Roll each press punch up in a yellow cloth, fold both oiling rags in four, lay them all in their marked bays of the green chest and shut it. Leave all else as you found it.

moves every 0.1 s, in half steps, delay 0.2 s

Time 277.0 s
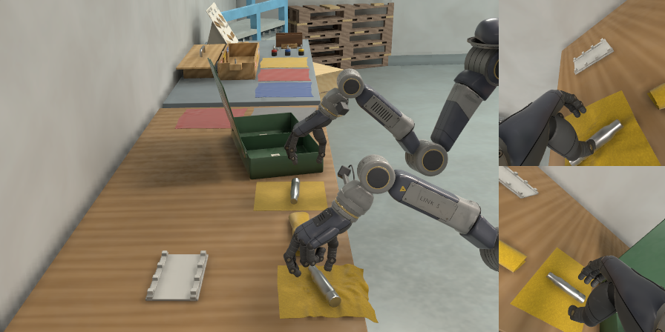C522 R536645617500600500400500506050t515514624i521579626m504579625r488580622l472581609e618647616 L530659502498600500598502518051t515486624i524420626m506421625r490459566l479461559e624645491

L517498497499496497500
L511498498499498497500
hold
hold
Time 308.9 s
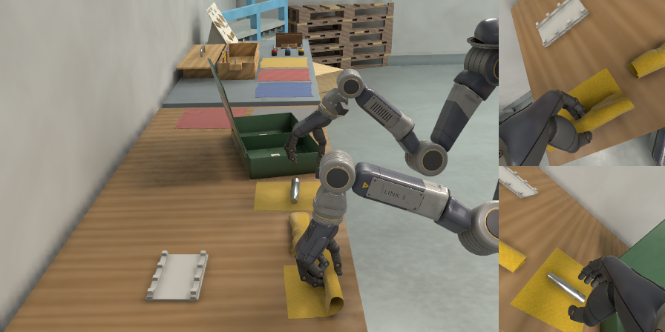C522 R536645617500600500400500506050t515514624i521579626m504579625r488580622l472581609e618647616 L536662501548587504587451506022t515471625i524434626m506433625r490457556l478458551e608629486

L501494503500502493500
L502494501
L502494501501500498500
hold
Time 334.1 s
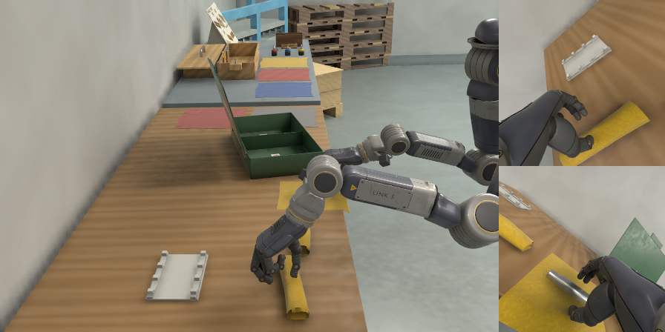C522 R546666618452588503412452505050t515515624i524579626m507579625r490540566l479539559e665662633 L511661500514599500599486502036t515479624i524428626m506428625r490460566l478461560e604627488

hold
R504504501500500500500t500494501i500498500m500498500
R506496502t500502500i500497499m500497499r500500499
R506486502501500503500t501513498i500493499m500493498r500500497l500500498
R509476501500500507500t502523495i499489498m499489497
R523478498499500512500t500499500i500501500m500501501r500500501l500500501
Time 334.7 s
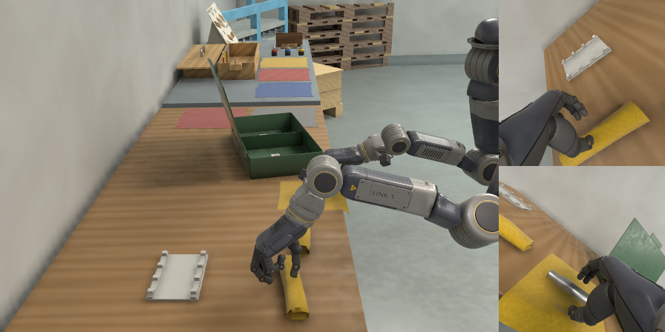C522 R547665618453588503412452505047t515515625i523577625m506577625r490540566l479539559e665662633 L511661500514599500599486502036t515479624i524428626m506428625r490460566l478461560e604627488

R539488500500502514500
R549498499501502517500
R550504497501502517500
R547510498501502517500m500501500
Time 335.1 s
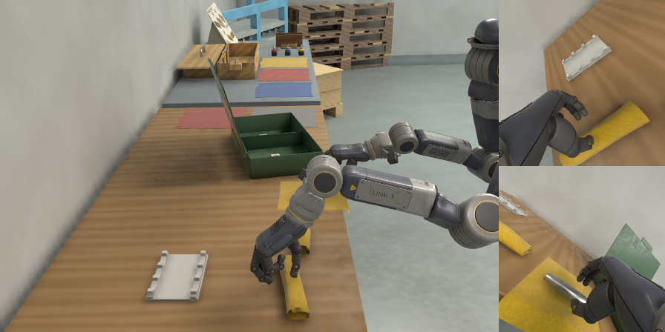C522 R552661618445583504417445506041t515520624i523575625m506576625r490540566l479539559e675661639 L511661500514599500599486502036t515479624i524428626m506428625r490460566l478461560e604627488

R545516497502502518500
R541524496502500516500
R534530496500500514500e539482517
R524532497500500514500
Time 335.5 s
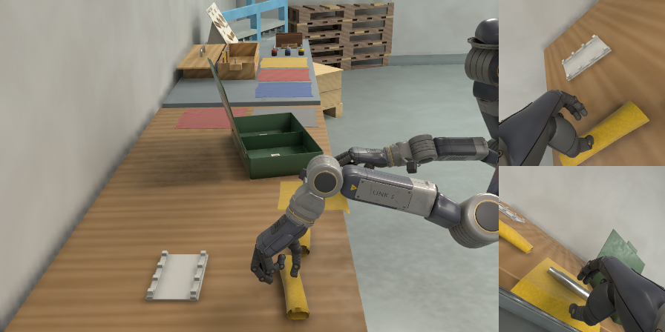C522 R562664617434575505425434506045t515517624i524576625m506577625r490540566l479539560e688656645 L511661500514599500599486502036t515479624i524428626m506428625r490460566l478461560e604627488

R518530495501500513500
R508526498502500511500
R503522499501500510500
R500516500499500509500
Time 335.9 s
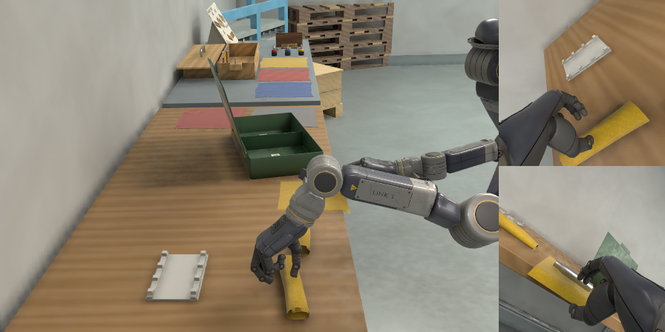C522 R566671616427568506432427505045t515517624i524576625m506577625r490540566l479539560e692654647 L511661500514599500599486502036t515479624i524428626m506428625r490460566l478461560e604627488

R500510500500498507500
hold
hold
hold
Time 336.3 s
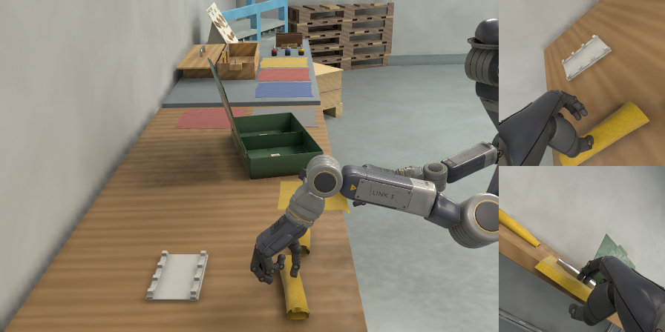C522 R566674615423564506436423504045t515517624i524576625m506577625r490540566l479539560e691654648 L511661500514599500599486502036t515479624i524428626m506428625r490460566l478461560e604627488

R499500502
R495500504
R492500504
R491500503
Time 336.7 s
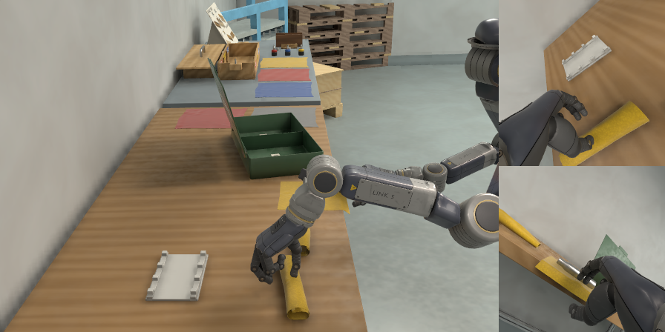C522 R565674616423564505436423504045t515517624i524576625m506577625r490540566l479539560e691654648 L511661500514599500599486502036t515479624i524428626m506428625r490460566l478461560e604627488

R488500504500502500500
R485500504
R483502503
R483502503
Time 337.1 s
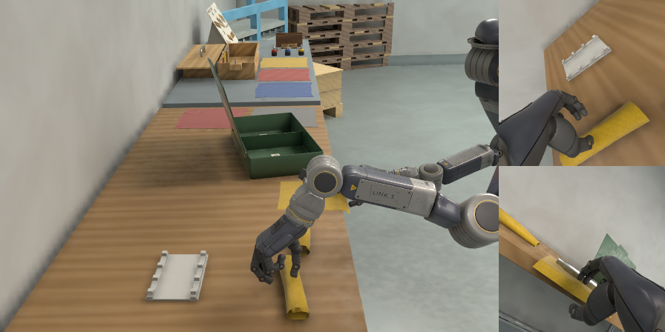C522 R562674616424564506436423505045t515517624i524576625m506577625r490540566l479539560e689656646 L511661500514599500599486502036t515479624i524428626m506428625r490460566l478461560e604627488

R484498502
R484496502
R489492502
R494488501
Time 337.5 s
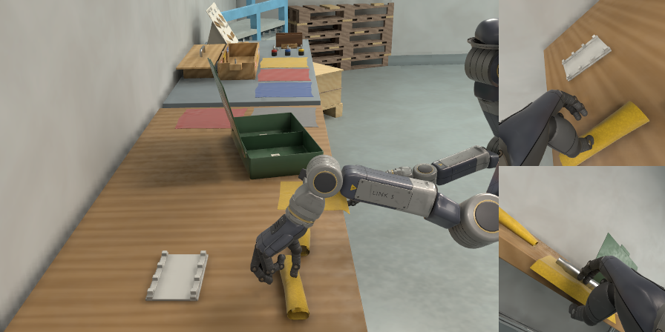C522 R558674616424564506436423505045t515517624i524576625m506577625r490540566l479539560e686657644 L511661500514599500599486502036t515479624i524428626m506428625r490460566l478461560e604627488

R499482502
R502480501
R502480501
R502482501
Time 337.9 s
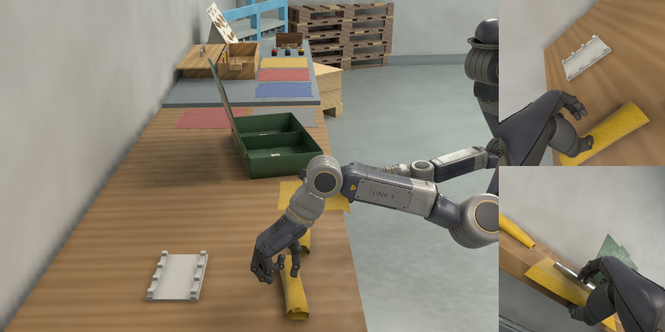C522 R557671617424564506436423505045t515517624i524576625m506577625r490540566l479539560e686657644 L511661500514599500599486502036t515479624i524428626m506428625r490460566l478461560e604627488

R503484499
R503486499
R502488501
R501490503
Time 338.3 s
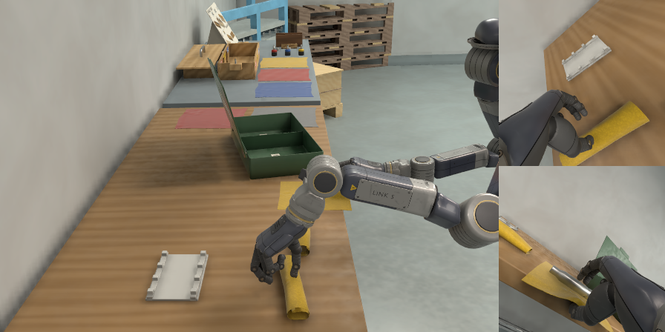C522 R557667616424564506436423505045t515517624i524576625m506577625r490540566l479539560e686657643 L511661500514599500599486502036t515479624i524428626m506428625r490460566l478461560e604627488

R503492502
hold
R502498501
hold
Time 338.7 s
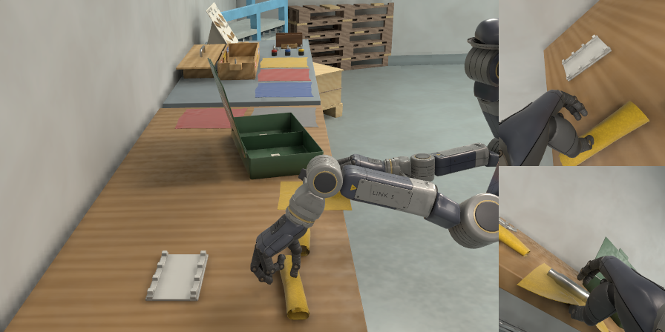C522 R557666617424564506436423505045t515517624i524576625m506577625r490540566l479539560e686657643 L511661500514599500599486502036t515479624i524428626m506428625r490460566l478461560e604627488

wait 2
R506502502t500505500i500496500m500495500
R510504499
R510504499t500505500i500496500m500495500
R512504501t500504500i500496500m500495500
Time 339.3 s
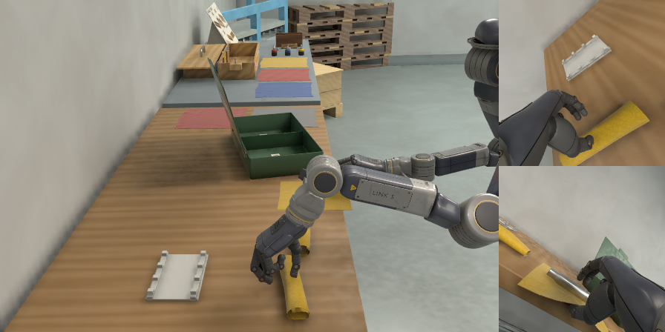C522 R558666616424564506436423505038t515521624i524573625m506573625r490540566l479539560e686657644 L511661500514599500599486502036t515479624i524428626m506428625r490460566l478461560e604627488

R512504501t500504500m500495500
R509504501t500504500i500496500m500495500
R509504501t500504500i500497500m500495500
R512506501t500504500i500496500m500495500
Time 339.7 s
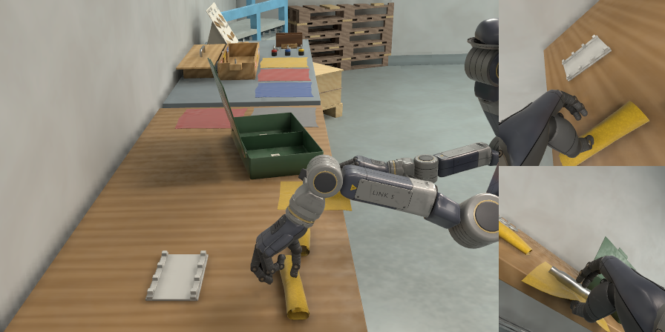C522 R560667616424564506436423505028t515525624i524569625m506567625r490540566l479539560e688656645 L511661500514599500599486502036t515479624i524428626m506428625r490460566l478461560e604627488

R512506501t500504500i500496500m500495500
R510504499t500504500m500495500
Rt500504500i500496500m500495500
Rt500504500i500496500m500495500
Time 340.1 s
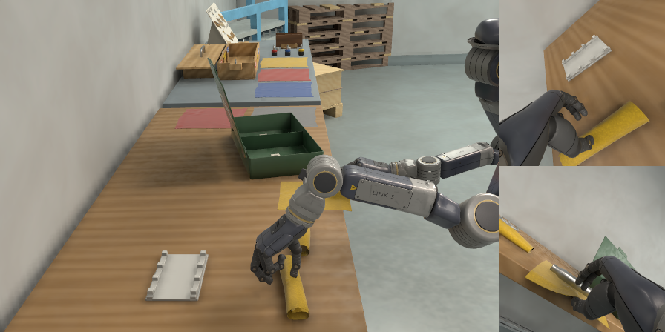C522 R562669616424564506436423505018t515530624i524564625m506561625r490540566l479539560e689656646 L511661500514599500599486502036t515479624i524428626m506428625r490460566l478461560e604627488

Rt500504500i500496500m500495500
Rt500504500i500496500m500495500
Rt499504500i500496500m500494500
Rt499505500i500496500m500494500
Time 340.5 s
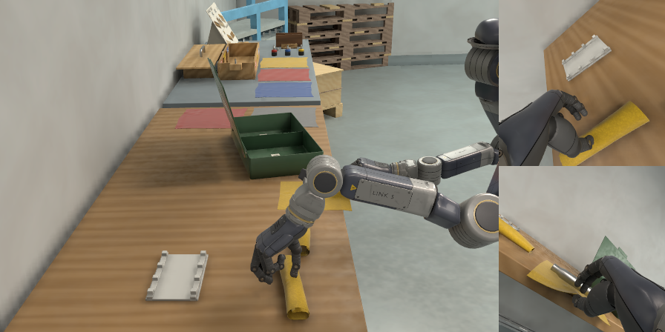C522 R562669616424564506436423505008t516535624i524560625m506555626r490540566l479539560e689656646 L511661500514599500599486502036t515479624i524428626m506428625r490460566l478461560e604627488

Rt500505500i500496500m500494500
Rt500505500i500496500
Rt500506500i500496500
Rt500508499i500495500
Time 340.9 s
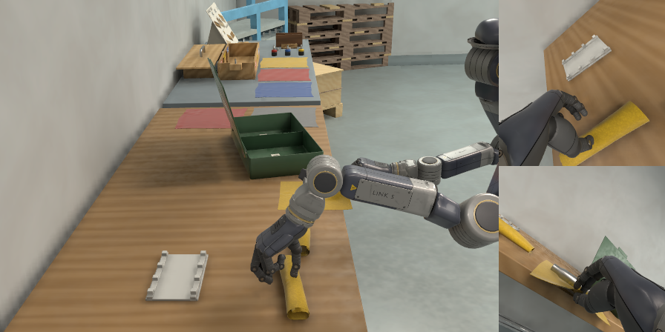C522 R562669616424564506436423505000t515538625i524554625m507550627r490540566l479539560e689656646 L511661500514599500599486502036t515479624i524428626m506428625r490460566l478461560e604627488

Rt500508499i500495500
Rt500503499i500495499
R502498501t501512496i499496498m499492496r500500499
R499494502499500497500t502525490i497490496m498486492r500500497l500500498
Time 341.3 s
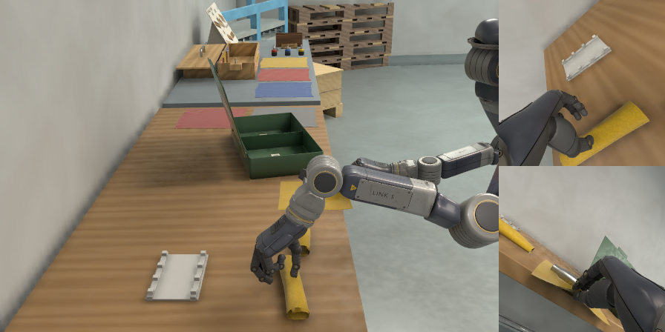C522 R562669616424564506436423505000t515539626i524551626m507551628r490540566l479539560e689656646 L511661500514599500599486502036t515479624i524428626m506428625r490460566l478461560e604627488

R494490501499500494500t504536482i495486493m497481488
R493486500500500493500t504538480i495484492m497480487r500500497l501500497
R492480502498500492500t504537481r500500497
R489476502498500489500r500500497l501501498
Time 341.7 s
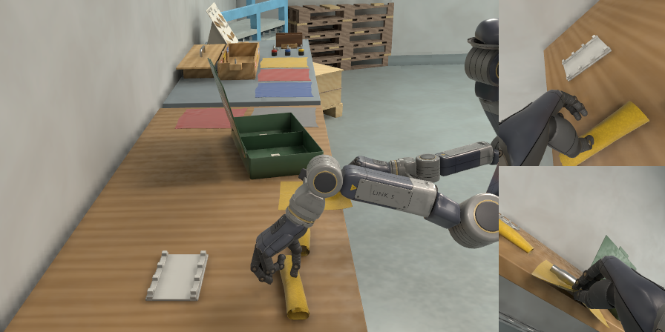C522 R561667616426567506433426505000t515542625i524550625m506550627r490540563l479539557e688656644 L511661500514599500599486502036t515479624i524428626m506428625r490460566l478461560e604627488

R484476502499500487500i497483492r500500497l500500498
R483478501499500487500r500500497l500500498
R482480502498500484500l500500498
R479480503499500480500i495484492m497481488r500501497l500501498
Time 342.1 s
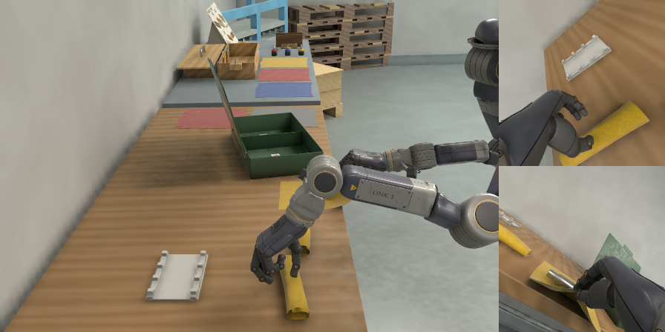C522 R557662616432573505427432506000t516542625i524550625m507549627r490540560l479540555e683659642 L511661500514599500599486502036t515479624i524428626m506428625r490460566l478461560e604627488

R477480502499502476500l500501498
R477482502499502476500l500501498
R477486502497500476500r499501499
R476488503497500476500l500501499
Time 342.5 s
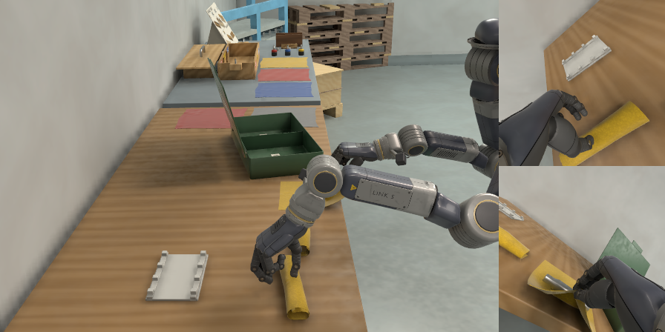C522 R553659617446584505417445507000t515543625i522551626m507550627r490541557l478541552e670662636 L511661500514599500599486502036t515479624i524428626m506428625r490460566l478461560e604627488

R475488505498502474500r500502499
R475492505499502473500
R476496503497502472500
R478498504496502473500
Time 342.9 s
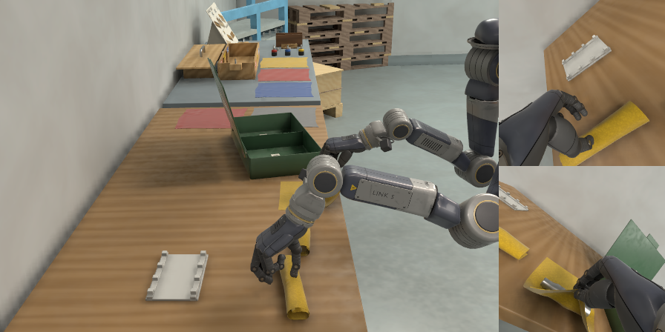C522 R547657617463593504408463509000t516543625i522551626m507550627r490543556l478542551e654662629 L511661500514599500599486502036t515479624i524428626m506428625r490460566l478461560e604627488

R479500506498502474500
R479504506498502474500
R481506504496500473500
R481506504496500473500
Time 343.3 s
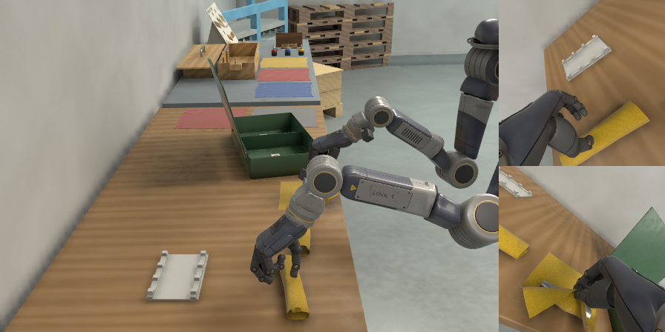C522 R543658618483598502402483511000t516543625i522552626m507550627r490543556l478542551e639659623 L511661500514599500599486502036t515479624i524428626m506428625r490460566l478461560e605627488

R481506504499500473500
R483508503499500473500
R483508503496502473500
R483508503496502473500
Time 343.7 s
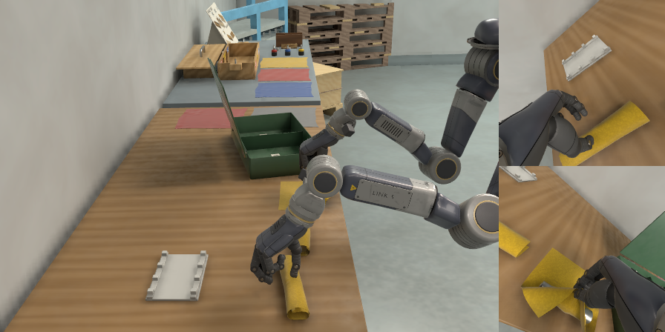C522 R539660618504600500401504511000t516543625i522552626m507549627r490543556l478542551e626653620 L511661500514599500599486502036t515479624i524428626m506428625r490460566l478461560e605627488

R483506503498500474500
R485506504497500476500
R488504504496500478500
R488504504497500479500
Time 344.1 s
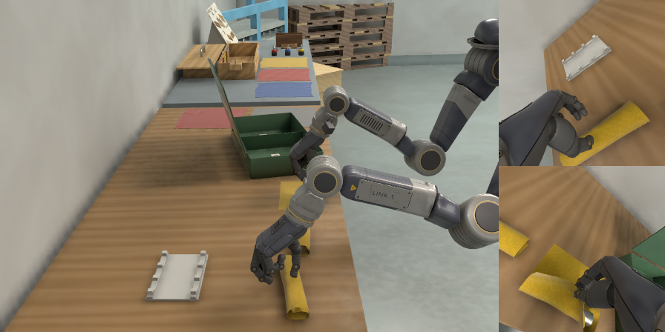C522 R536662618524597497403524511000t516543625i522552626m507549627r490543556l478542551e615646619 L511661500514599500599486502036t515479624i524428626m506428625r490460566l478461560e605627488

R488502504499500483500
R492502502499500487500
R494502501498500492500
R498500503499500494500
